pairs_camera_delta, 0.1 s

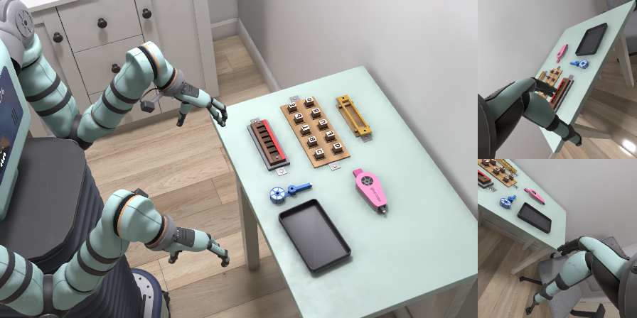R -78 191 1148, 6 62 78, 100 -3 -5, 81, tips 13 -10 103, 18 89 104, 3 90 105. L -87 -84 1382, 6 62 78, -100 3 5, 81, tips 13 10 103, 18 -89 104, 3 -90 105. Base. Camera 1959, -6 -62 -78

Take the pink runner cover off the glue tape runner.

R: position x=-1 y=+0 z=+0 | L: position x=-1 y=+0 z=+0 | base forward=+3 left=+0 turn_left=+0.1
